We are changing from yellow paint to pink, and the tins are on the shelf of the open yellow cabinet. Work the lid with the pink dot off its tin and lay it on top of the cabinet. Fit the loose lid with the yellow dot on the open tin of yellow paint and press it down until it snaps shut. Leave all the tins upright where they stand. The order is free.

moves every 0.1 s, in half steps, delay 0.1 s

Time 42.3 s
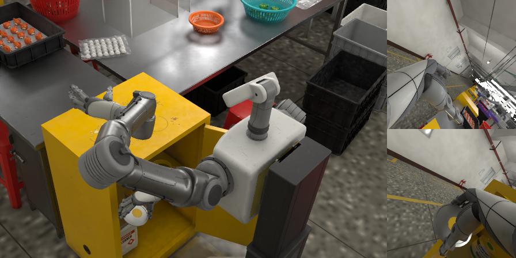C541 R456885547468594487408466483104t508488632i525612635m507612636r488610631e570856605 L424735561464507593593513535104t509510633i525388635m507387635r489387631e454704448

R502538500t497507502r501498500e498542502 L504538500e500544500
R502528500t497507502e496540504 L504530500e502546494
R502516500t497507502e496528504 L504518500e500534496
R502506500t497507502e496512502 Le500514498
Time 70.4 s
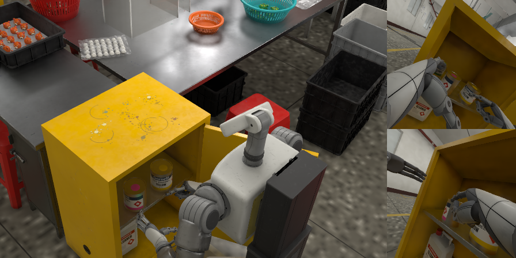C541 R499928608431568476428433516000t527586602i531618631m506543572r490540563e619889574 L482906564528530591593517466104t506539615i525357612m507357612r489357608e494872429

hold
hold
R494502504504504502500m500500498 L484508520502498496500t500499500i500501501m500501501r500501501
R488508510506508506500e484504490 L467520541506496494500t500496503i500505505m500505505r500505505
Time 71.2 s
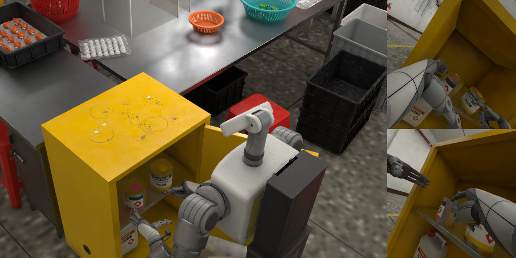C541 R493932613424564489435426518000t527585602i531618631m505543571r490540563e610891568 L468914580524520595596511473104t507529625i525368622m507368623r489368619e486879447

R474520523512518510500 L436538581506488488500t500496501i500506504m500506504r500505504
R476518521510516510500e448502481 L436538581506488490500t500499500i500504503m500504503r500504503
R482512516508512508500e464500491 L436538581508488490500t500500501
R490508512506508504500e478500498 L438536575506490490500
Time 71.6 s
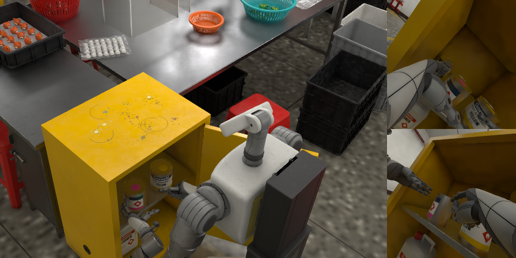C541 R488936618419558502443420519000t527585602i531618631m505543571r490540563e599892564 L454922597518512598598504481104t507525626i525374627m507374627r489374623e478884468

R494504506504506502500e488500498 L451530563504492492500t500499500
L465520543502492494500
L482510522t500497500
Lt499498501i500503501m500502500
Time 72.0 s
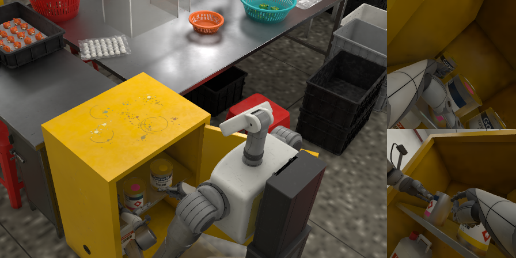C541 R487936619418557505445419519000t527585602i531618631m505543571r490540563e598892563 L446927607514509599599500486104t507523626i525375627m507375628r489374624e475884481

Lt500499500i500500501m500500501
R502498500 Lm500500501
L502498500i500499500m500499500
hold
L504500510t500499500i500501500m500501500r500501501
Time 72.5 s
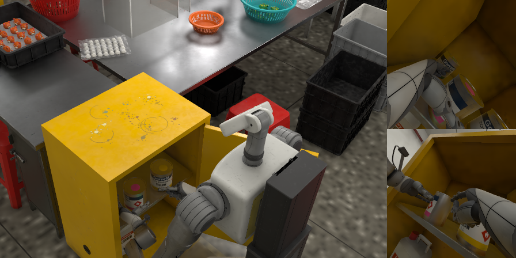C541 R487936619418557505444419519000t527585602i531618631m505543571r490540563e598892563 L446927607514509599599500486104t507522627i525375628m507375628r489374624e475884481

L505504528
L507506546
L507506552
L509506552500500500500
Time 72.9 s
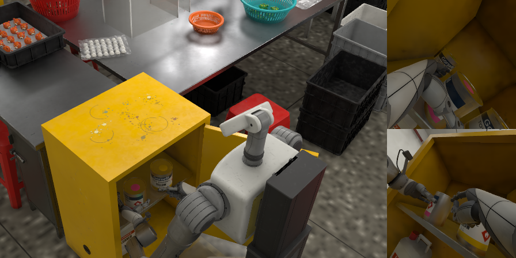C541 R487936619418557505444419519000t527585602i531618631m505543571r490540563e598892563 L447928614514509599599500486104t508521627i525376628m507376628r489375625e476884490

L507504546
L505504532t500501500
L504500514
L502498504
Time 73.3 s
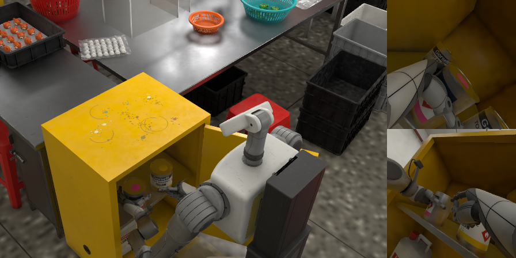C541 R487936619418557505444419519000t527585602i531618631m505543571r490540563e598892563 L448930622514509599599500486104t507522627i525376628m507376628r489375625e476884498

hold
Lt500496501i500503502m500503502r500504503
Lt501495502i500505503m500505503r500506503
Lt501495502i500505503m500505503r500506503
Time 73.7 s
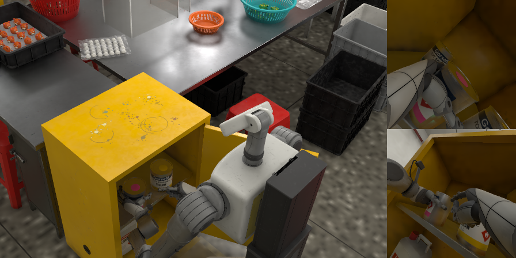C541 R487936619418557505444419519000t527585602i531618631m505543571r490540563e598892563 L448929623514509599599500486104t508519627i525378629m507378630r489379627e476884498

Lt500496503i500505503m500505503r500506503
Lt500497503i500504503m500504503
Lt500497502i500501501m500504503r500504503
Lt500502499i500500499m500505503r500504502
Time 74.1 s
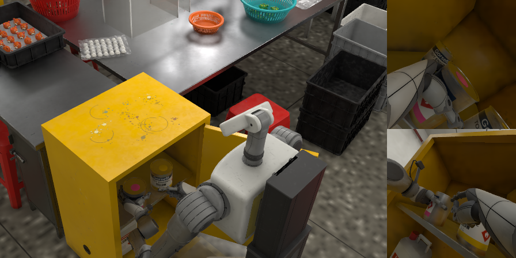C541 R487936619418557505444419519000t527585602i531618631m505543571r490540563e598892563 L448929622514509599599500486104t508517630i525380631m506384634r489384630e476884498

Lt499510495m500506501r500505501
Lm500506501r500506500
Li500499500m500505500r500505500
Li500498499m500506500r500505500
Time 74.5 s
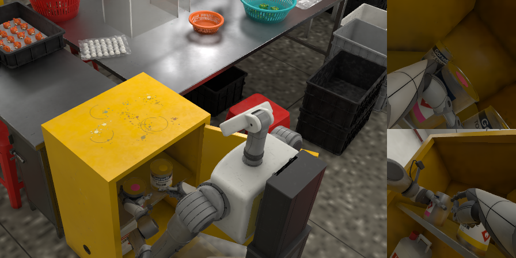C541 R487936619418557505444419519000t527585602i531618631m505543571r490540563e598892563 L448929623514509599599500486104t507525626i525380631m506391635r489391631e476884498

Lr500501500
Lt500495502i500504501m500502500
Lt499480507i500512504m500506501r500499500
Lt499466509i499520506m500511501r500500501
Lt499464507i499520505m500513501r500502501
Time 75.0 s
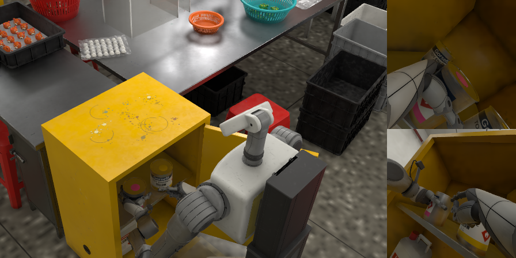C541 R487936619418557505444419519000t527585602i531618631m505543571r490540563e598892563 L448929623514509599599500486104t508513631i525387633m506393635r489391631e476884498

Lt499468503i499521505m500519499r500507501
Lt499468501i499525506m500520498r500506501
Lt498470501i499526506r500506501
Lt498471501i499528506r500506501
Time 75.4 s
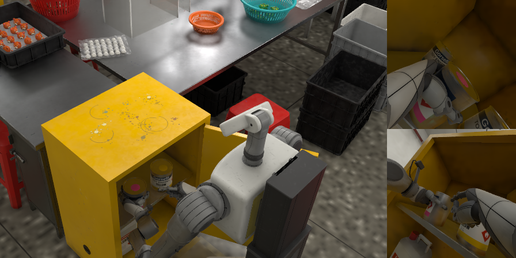C541 R487936619418557505444419519000t527585602i531618631m505543571r490540563e598892563 L448930622514509599599500486102t509507632i525384633m507394636r489392632e476884498

L502498500500500500500t497472501i499526506r500505501
Lt497472501
Lt497472500
Lt497472500r500505501
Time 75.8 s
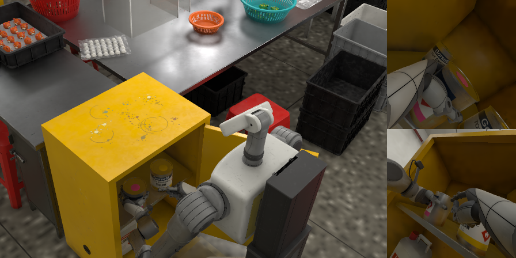C541 R487936619418557505444419519000t527585602i531618631m505543571r490540563e598892563 L448930622514508599599500486103t509506633i526382632m507393636r489392632e476884498

L500498502t496473500m499520499
R490498500 L500500502t496473500
R470498501e482502518 L500504502t496473500i498530507
R454498501e477502528 L500506500t496474500r500506501
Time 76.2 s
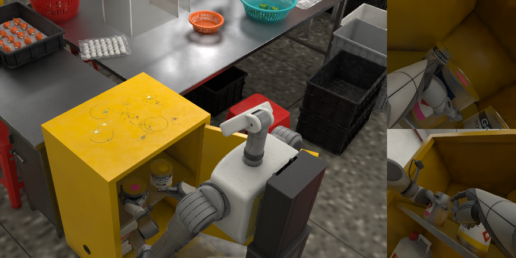C541 R484936619418557505445419519000t527585602i531618631m505543571r490540563e596892565 L448930622514508599599500486103t509506633i526380632m507392636r489390632e476884498

R454500503e477502530 Lt495474500i498531507
R466500501 Lt495474500m500521499
R484498500 L502506500t495474499
Lt495474499
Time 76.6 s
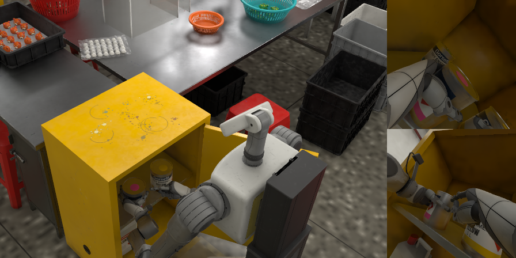C541 R477936619418557505444419519000t527585602i531618631m505543571r490540563e592892568 L447930623514509599599500486102t510505633i526381632m508392636r490390631e476884499

Lt494475499i497531507
Lt494475500
R496498502 Lt494475500
R484498502 Lt494475500r500507501
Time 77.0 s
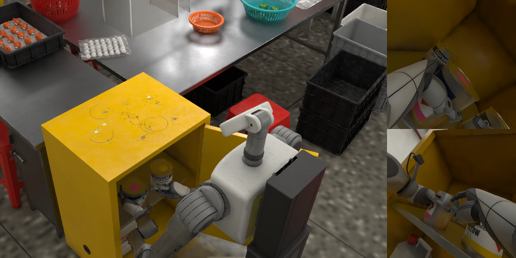C541 R477936619418557505444419519000t527585602i531618631m505543571r490540563e592892568 L447930623514509599599500486102t510505633i526382632m508392636r490391631e476884499

R478498502e488500518 Lt494475500
R480498502e492500520 Lt494475500
R488500502 Lt493475499i497531507
R494498500 Lt493476499
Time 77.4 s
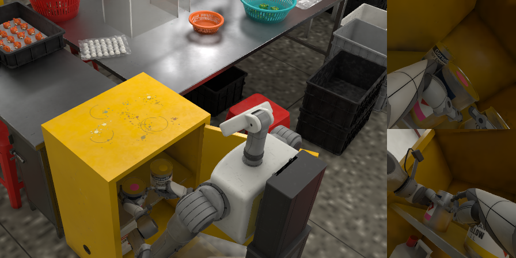C541 R473936620418557505445419519000t527585602i531618631m505543571r490540563e590892571 L447930623514509599599500486102t510505633i526381632m508392636r490390631e476884499

Lt493476499
Lt493476499
Lt493476499
R498498500 Lt493476499i497532507
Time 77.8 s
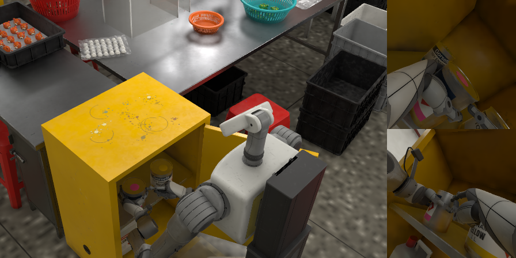C541 R472936620418557505444419519000t527585602i531618631m505543571r490540563e590892571 L447930623514509599599500486102t510505633i526381632m508392636r490391631e476884499

R496498500 Lt492476499
R494498500 Lt492476499
Ri500501500 Lt492477499
Lt492477499i497533507r501507501
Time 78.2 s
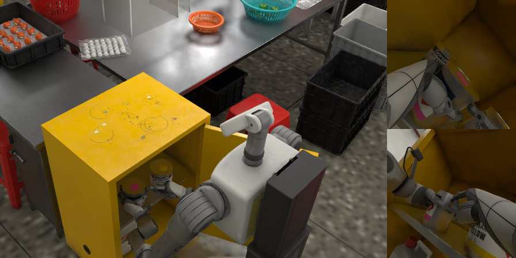C541 R472936620418557505445419519000t527585602i531617632m505543571r490540563e589892571 L447930623514509599599500486103t510505633i526381632m508392636r490390631e476884499

Ri500502499 Lt492477499
Lt491477499
R496498500i500503499 Lt491477499m499521499r500508501
R494492500 Lt492477499
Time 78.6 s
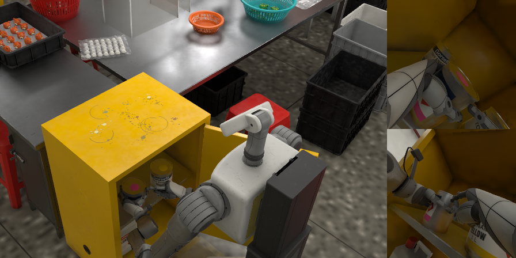C541 R472936620418557505445419519000t527585602i531617632m505543571r490540563e589892571 L447930623513509599599500486102t510505633i526382632m508392636r490391631e476884499

R494488500 Lt492477499
R494486500i500505498 Lt492477499
R494486500500500500500 Lt492477499
R494486502500500504500 L504508498t492477499i497533507
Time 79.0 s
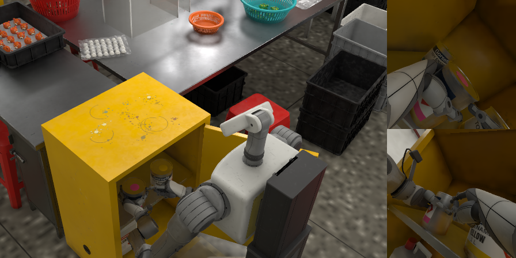C541 R472934620418556505445418519000t527585602i530613633m505543571r490540563e590892571 L447930623513509599599500487102t510505633i526381632m507392636r490391631e476884499

R492488502500500506500i501509497e496500510 L504508498t492477499
R492490500500500506500i501510496e496500512 Lt492477499
R492490500500500508500e496500510 Lt492477499
R490488500500500508500i502511496e494500508 L504510498t492477499
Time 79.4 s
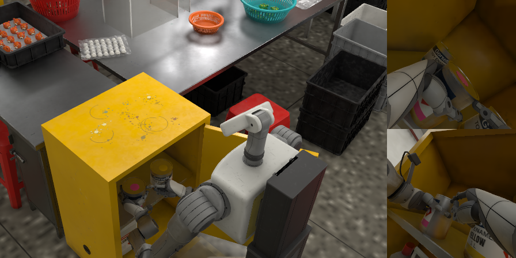C541 R471932620414551505451415519000t527585602i530612633m505543571r490540563e590892572 L448930623513508599599500486102t510505633i526381632m508392636r490391631e476884499

R490486500502500508500 Lt492477499
R492484500502500508500 L504510496t492477499r500508502
R492486500500500506500i503515495 Lt492477499
Ri503518494 Lt492476499
